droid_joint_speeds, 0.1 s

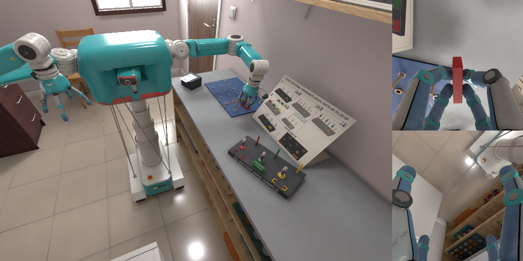R joints 82 70 -43 124 114 -109 -12, 338 -249 324, 0 0 -100, 0 100 0, 126, tips 0 -73 123, 72 0 123, 0 72 123, -72 0 123. L joints 17 92 -15 97 -85 94 -16, 357 549 162, -8 -4 -100, 88 -48 -5, 16, tips 0 15 123, 15 0 123, 0 -15 123, -15 0 123. Torso joints 425. Base. Camera 1023 6 745, -67 26 -70, 35 94 2

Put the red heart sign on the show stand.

[0.02, -0.02, -0.01, 0.00, 0.00, 0.00, 0.02, 0.00, 0.000, 0.000, 0.000, 0.000, 0.000, 0.000, 0.000, 0.000, 0.000, 0.000, 0.000, 0.000, 1.09, -0.75, -0.56, -0.44, -0.48, 0.53, 0.31, 0.98, 0.000, 0.000, 0.000, 0.000, 0.000, 0.000, 0.000, 0.000, 0.000, 0.000, 0.000, 0.000, 0.000, 0.000, 0.000, 0.00]
